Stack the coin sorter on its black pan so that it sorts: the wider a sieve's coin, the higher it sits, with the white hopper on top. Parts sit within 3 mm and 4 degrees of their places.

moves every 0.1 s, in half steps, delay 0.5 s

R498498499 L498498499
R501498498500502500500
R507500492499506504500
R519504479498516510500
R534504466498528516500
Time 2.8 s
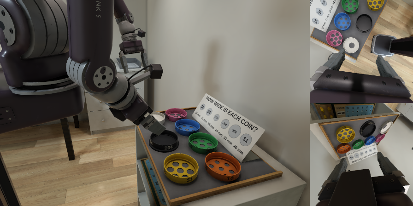C523 R499559363541569560445467576094e476450327 L482548458524594475418505443094e433441446

R552504453499538521500
R566500444499550525500
R577496437500564528500
R586486436503576527500
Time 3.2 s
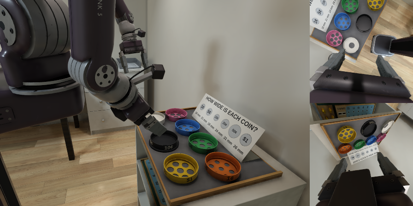C523 R501559361542571557451465580094e476449327 L482548458524594475418505443094e433441446

R592476438510588525500
R597466442518598522500
R597458453523604517500
R595450470529610513500
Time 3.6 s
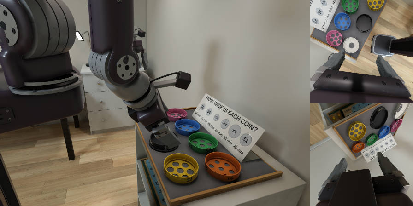C523 R518559347546581537498459591094e480445328 L482548458523594475418505443094e433441446

R586446488537610510500
R576442507544610508500
R568442524547608505500
R555446540550600504500
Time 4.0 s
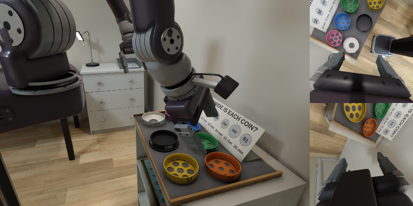C523 R537553337550585515558454567094e484440332 L482548458524594475418505443094e433441446

R544446553552592505500e508484524 Le498500499
R534450562551584506500e509486522
R524460567547572507500e507490522 Le498500499
R517464568544564508500
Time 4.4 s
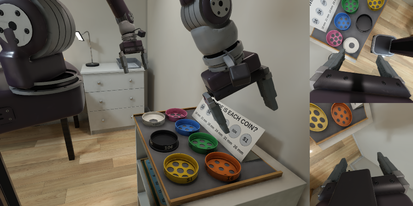C523 R556541340548588500585453475094e486435339 L482548458523594475418505443094e433441446

R509468561537550510500
R504472551529538507500
R502480535521526506500
R499490521514514503500
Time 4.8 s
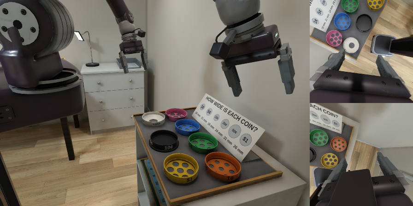C523 R563531354544590504551479417094e487432344 L482548458523594475418505443094e433441446

hold
R498498499500500500500
hold
hold
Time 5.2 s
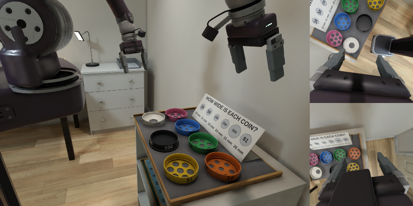C523 R564526363540591510528498404094e487432346 L482548458523594475418505443094e433441446

hold
hold
R496496499
R494496498
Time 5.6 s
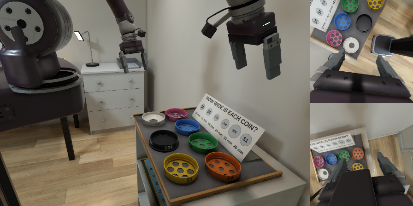C523 R564526364540591511527500404094e487432347 L482548458523594475418505443094e433441446

hold
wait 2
R498498499500500500460 L481494499
R498498499500500500460 L462488499
R496496499500500500460 L441480497
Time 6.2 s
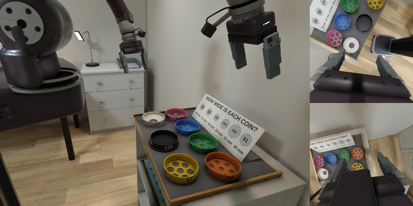C523 R564525364540591511527500404094e487431346 L482548458523594475418505443094e433441446

R496496500500500500468 L424472497
L414470495
L408470495
L405468496
L410468496
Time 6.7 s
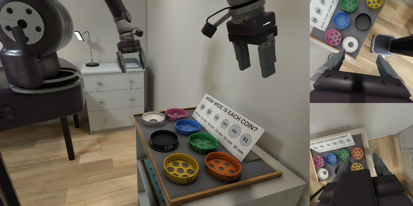C523 R564526364539591511527500404045e487431346 L475546458524594475418506443094e428438445

L414470495
L420474496
L439482496
L460488498
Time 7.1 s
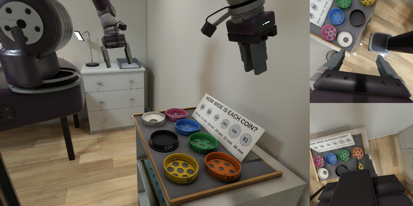C523 R564525364539591511527500404022e487431347 L455540457524594476418506442094e414430440

L479492499
L492496499
hold
hold
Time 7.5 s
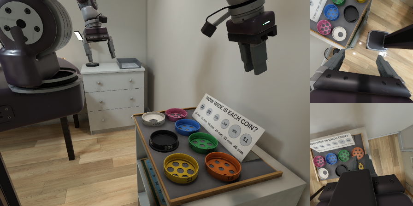C523 R564525364539591511527500404022e487432347 L440534456525594476419506442094e403425434

hold
hold
L496498499
hold
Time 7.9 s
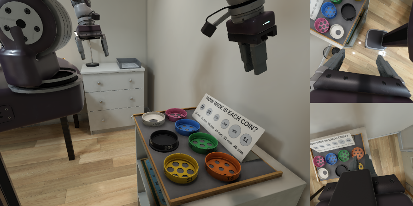C523 R564525364539591511527500404022e487432347 L437533456523594475418505443094e402425433

L496498499
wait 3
R498502499 L498502499
R498510499e500512500 L498510499e499512502
R498520499e498522499 L498520499e498522499
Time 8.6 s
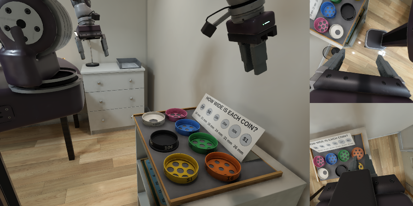C523 R564525364539591511527500404022e487432347 L436533456523594475418505443094e402425433

R496526499e498530499 L498526499e498530499
R496532499e498534499 L498532499e500534500
R498540499e503540499 L496542499e501540503
R498548499e504544500 L496548499e503544508
R498548499e504544500 L498548499e503544508
R498540499e500540500 L500542500e501542503
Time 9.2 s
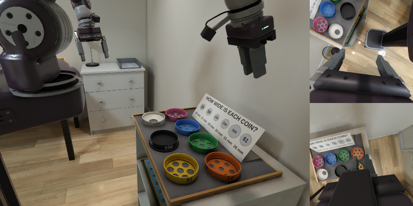C523 R564530364539591511527500404022e487436347 L436538456523594475418505443094e402429433

R498536499e498540499 L498538499e498542499
R499536497e498538499 L496536499e497540497
R497538497e500540500 L496538499e500540500
R496540499e500540500 L498540499e501540503
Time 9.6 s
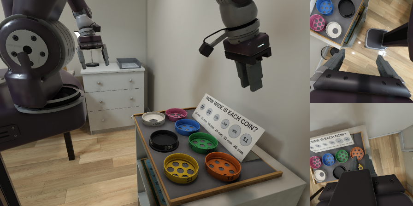C523 R564540364540591511527500404022e488445347 L436548456523594475418505443094e403438435

R498538499e500538500 L498538499e500540500
R498534499e498538499 L498536499e498538499
R498536499e500540500 L498538499e500540500
R498538499e500540500 L498538499e500542500
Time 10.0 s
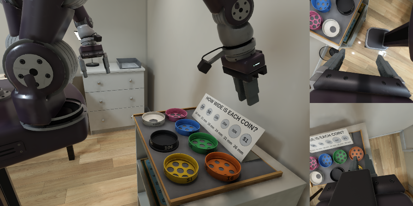C523 R564549364539591511527500404022e488454347 L436557455523594475418505443094e402447434

R498538499e498540499 L498536499e498540499
R498538499e500540500 L498540499e500540500
R498538499e500540500 L498540499e499542502
R498536499e498538499 L498536499e498540499
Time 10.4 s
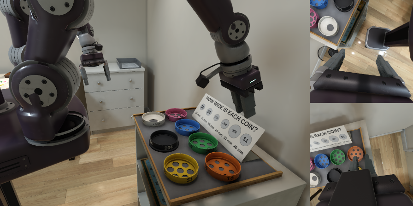C523 R564558364539591511527500404022e488463347 L436566455523594475418505443094e403456435

R498538499e498538499 L498538499e500540500
R496538499e498540499 L498538499e500540500
R498538499e498540499 L498538499e498540499
R498536499e500540500 L498538499e500540500
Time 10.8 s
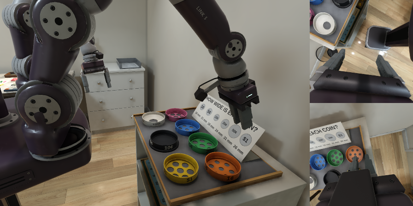C523 R564566364539591511527500404022e488472347 L436574456523594475418505443094e403465435

R498538499e500540500 L498540499e500540500
R498540499e500540500 L498542499e499542502
R498538499e500540500 L498538499e498540499
R498536499e498538499 L498536499e498538499
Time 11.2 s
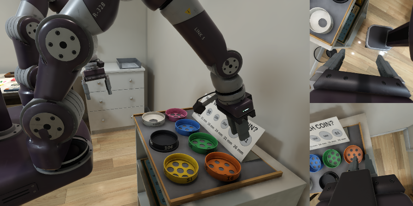C523 R564575364540591511527500404022e488481347 L436582456523594475418505443094e402474434

R498538499e500538500 L498538499e500540500
R498538499e500540500 L498538499e500540500
R498536499e498538499 L498536499e498538499
R498534499e498538499 L498534499e499538497
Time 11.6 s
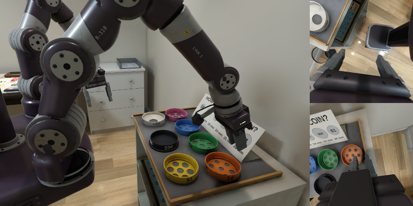C523 R564584364539591511527500404022e488490347 L436592456523594475418505443094e403483434

R498528499e494536498 L498530499e496538494
R498518499e494528498 L498520499e495528492
R498512499e496516499 L498512499e497516497
hold
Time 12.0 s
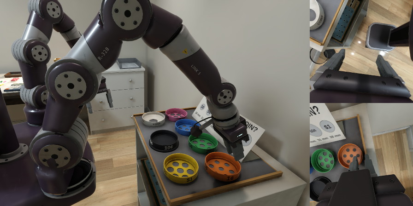C523 R564592364539591511527500404022e488498347 L436600456523594475418505443094e402492434

hold
R500502500
R506512502
R512524507501500498500
